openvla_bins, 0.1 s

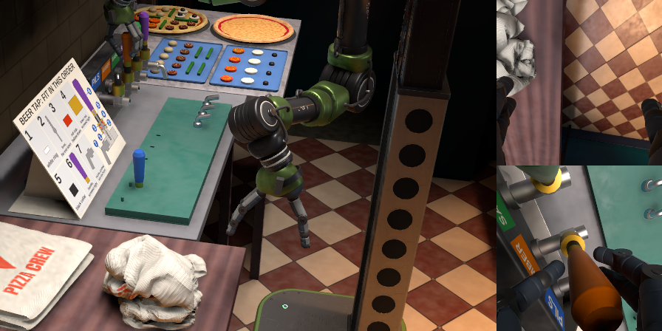R -359 -337 2145, 11 89 44, 93 7 -37, 29, tips 0 -24 145, 12 23 147, -12 23 146. L 40 134 1436, -18 92 35, 98 20 -4, 126, tips 0 75 145, 12 -74 147, -12 -74 147. Base. Camera 994, 6 -87 -50

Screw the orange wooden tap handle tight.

128 128 128 128 128 128 44 128 129 128 128 127 128 128 127 128 128 128 128 128 128 128 255 128 128 128 128 128 128 128 128 128 128 128 128
